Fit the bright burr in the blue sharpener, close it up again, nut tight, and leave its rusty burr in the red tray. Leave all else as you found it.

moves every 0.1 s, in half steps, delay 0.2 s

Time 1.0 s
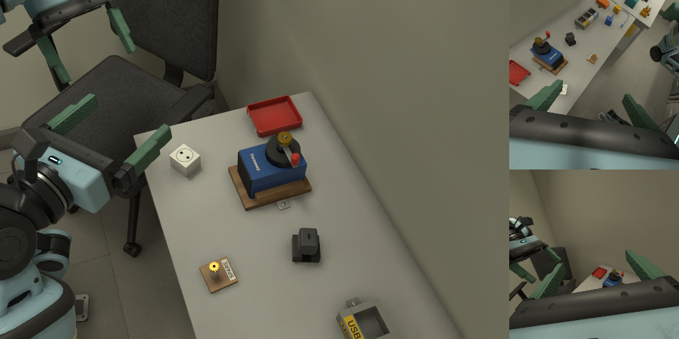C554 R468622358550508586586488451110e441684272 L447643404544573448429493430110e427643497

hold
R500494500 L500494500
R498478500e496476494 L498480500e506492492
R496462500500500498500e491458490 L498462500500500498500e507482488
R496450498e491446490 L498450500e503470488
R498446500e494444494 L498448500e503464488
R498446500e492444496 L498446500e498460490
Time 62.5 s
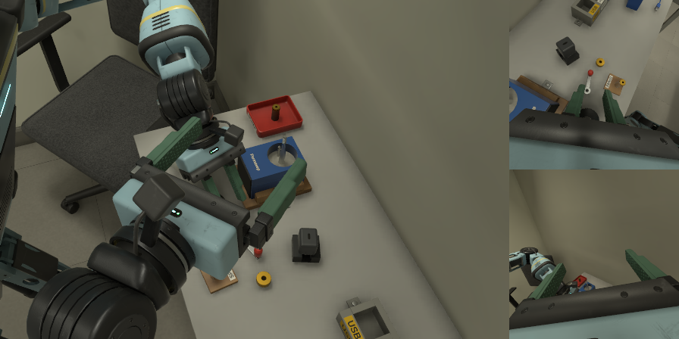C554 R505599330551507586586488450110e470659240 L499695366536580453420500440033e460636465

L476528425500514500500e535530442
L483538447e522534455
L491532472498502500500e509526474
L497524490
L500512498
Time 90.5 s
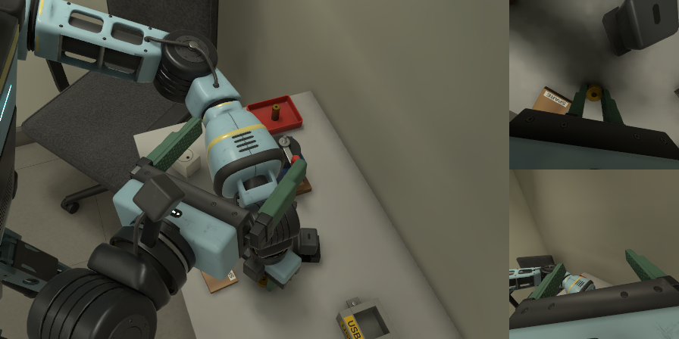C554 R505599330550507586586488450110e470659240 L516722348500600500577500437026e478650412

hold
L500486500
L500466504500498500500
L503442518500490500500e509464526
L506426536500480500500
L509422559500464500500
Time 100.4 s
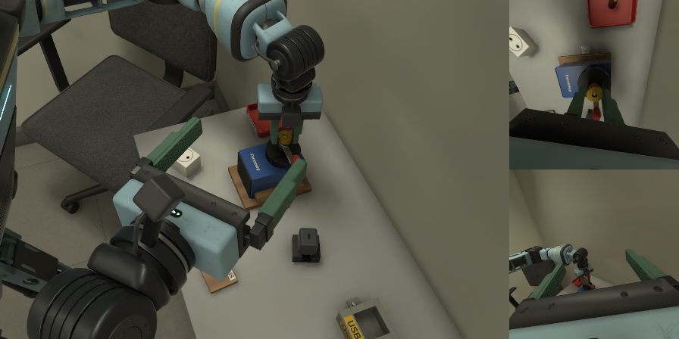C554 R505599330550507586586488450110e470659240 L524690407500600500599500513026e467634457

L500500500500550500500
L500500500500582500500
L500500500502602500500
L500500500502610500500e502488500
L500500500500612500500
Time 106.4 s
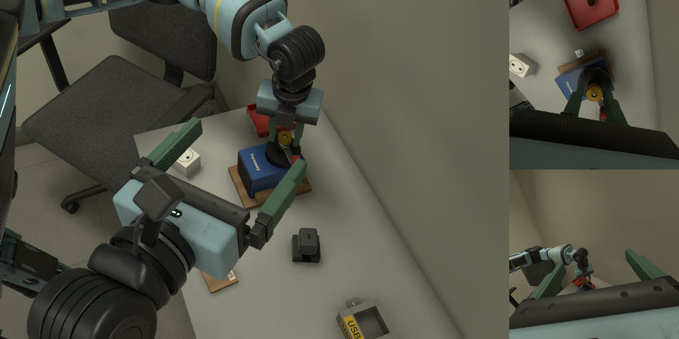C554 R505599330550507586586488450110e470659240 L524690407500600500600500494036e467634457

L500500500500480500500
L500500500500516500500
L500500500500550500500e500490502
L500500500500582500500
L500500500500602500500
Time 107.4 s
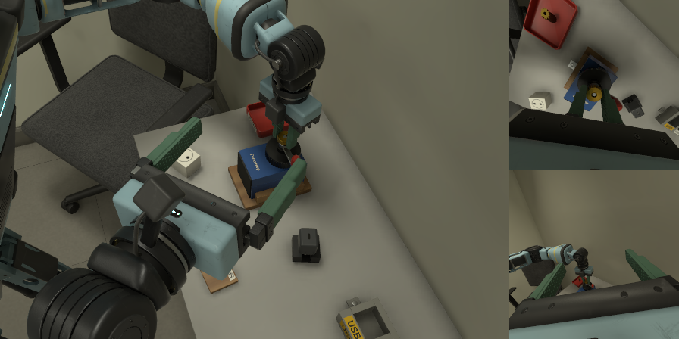C554 R505599330550507586586488450110e470659240 L524690408500600500551500414027e467632457

L500500500500612500500
L500500500502612500500e502488500
L500500498502614498500
L500500498500614498500
L500500498500612500500
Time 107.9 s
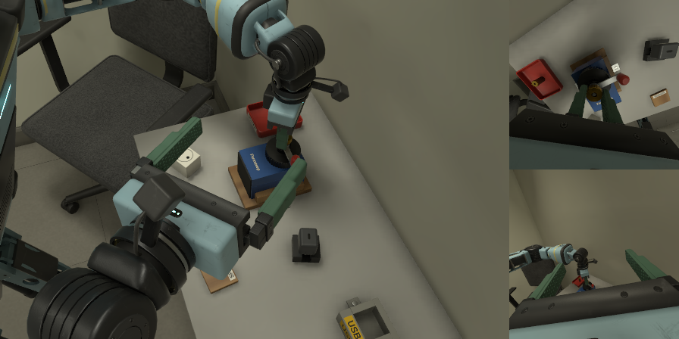C554 R505599330550507586586488450110e470659240 L524690408500600500449500414027e467631457

L500500498502612500500
L500500498502614500500
L500500498500614500500
L500500498500612500500
L500500498500612498500
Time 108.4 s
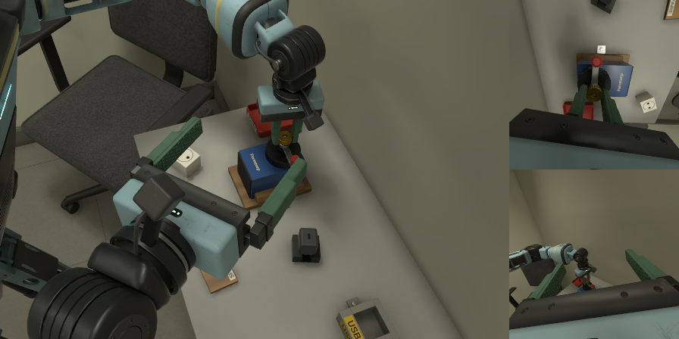C554 R505599330550507586586488450110e470659240 L524690408500600500400500503026e467630457

L500500498500614500500e500490500
L498500498500614500500
L498500498500612500500
L498500498500612500500
L498500498500614500500
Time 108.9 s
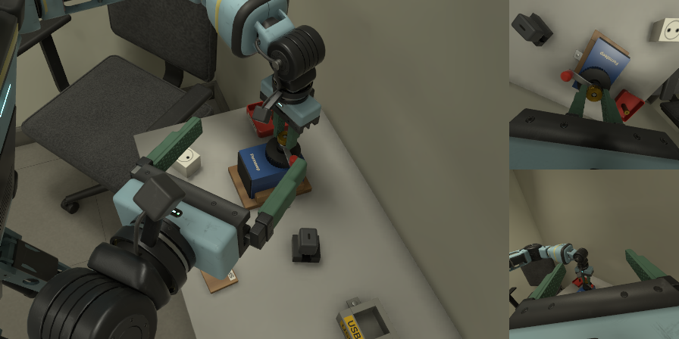C554 R505599330550507586586488450110e470659240 L525690408500600500454500589026e467629457

L498500498502612500500
L498500500502596500500
L498500500500576500500
L498500500500546500500
hold
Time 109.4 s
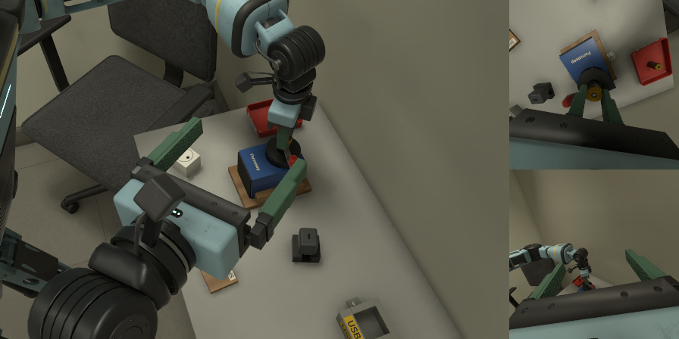C554 R505599330551507586586488450110e470659240 L525690408500600500544500590026e467629457

hold
L498500500500504500510
L498500500500504500509
L498500500500478500500
L500500500500446500500
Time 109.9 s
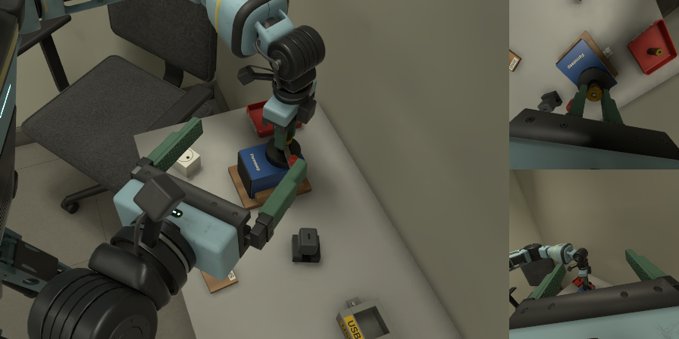C554 R505599330550507586586488450110e470659240 L524690407500600499553501585035e467629457

L502500500500416500500e502496498
L502500500500398500500
L500498500500390500500
L498500500500388500500
L500500500498388500500
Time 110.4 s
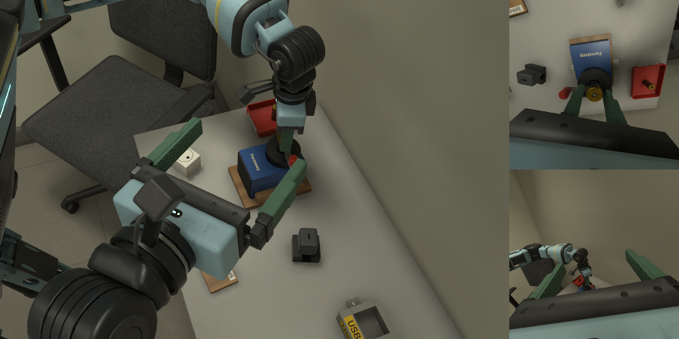C554 R505599330551507586586488450110e470659240 L524690407500600500477500597035e467629457

L500500500498388500500
L500500502500386500500e500498500
L500500500500386500500
L500500500500388500500
L500502500498388500500
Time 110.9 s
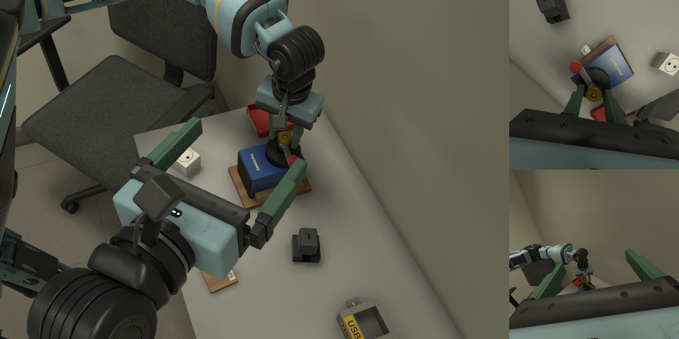C554 R505599330550507586586488450110e470659240 L524690407500600500404500527035e467630457

L500500500498388500500
L500500500500388500500e500498500
L500500500500388500500
L500500500500388500500
L500502500498386500500
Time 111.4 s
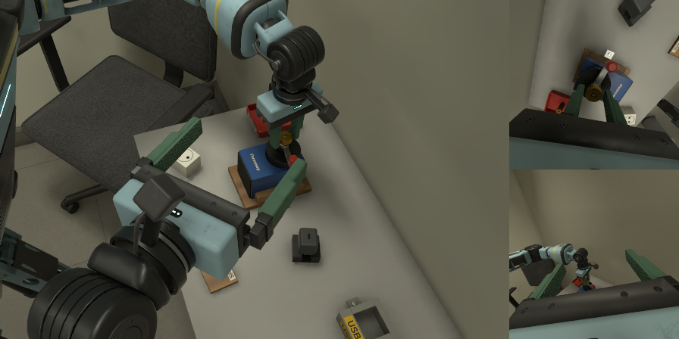C554 R505599330550507586586488450110e470659240 L524690407500600500430500429035e467630457

L500500500498388500500
L500498500500388500500
L500500500500388500500e502500498
L500502500500388500500
L500500500500388500500
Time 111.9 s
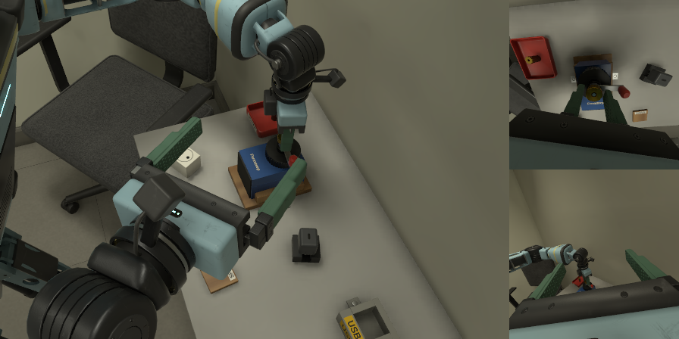C554 R505599330550507586586488450110e470659240 L524690407500600500528500404035e467632457

L500500500498388500500
L500500500498386500500
L500500500500388500500
L500500500500406500500e502498498
L500500500500428500477
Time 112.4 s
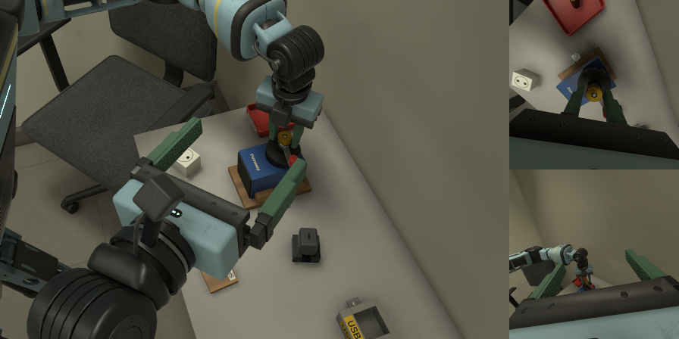C554 R505599330550507586586488450110e470659240 L524690408500600500598500478035e467634457

L500498500500454500500
L500500500498480500500
L500500500500516500500
L500500500500550500500
L500500500500582500500
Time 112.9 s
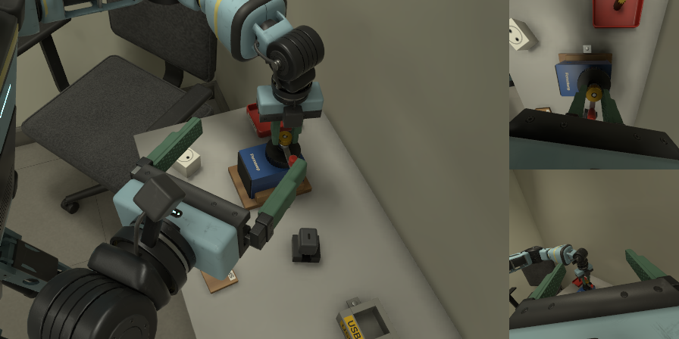C554 R505599330550507586586488450110e470659240 L524690408501600500600499509027e467634457

L500500500500602500500
L500500500502610500500
L500500500502612500500
L500500500502612500500
L500500500502612500500e502490500
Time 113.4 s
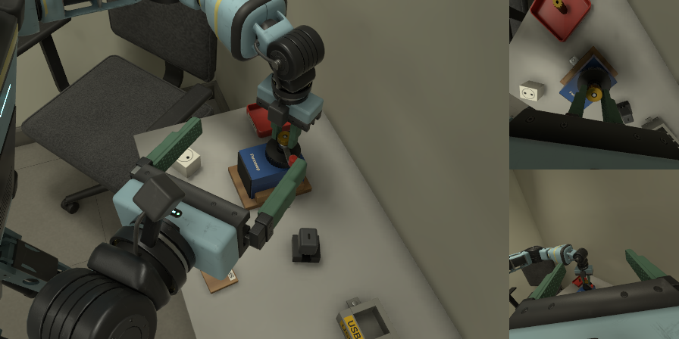C554 R505599330550507586586488450110e470659240 L524690408500600500567500426027e467633457

L500500500502614500500
L500500500502614500500
L500500500502612500500
L500500498502612500500
L500500498502612500500
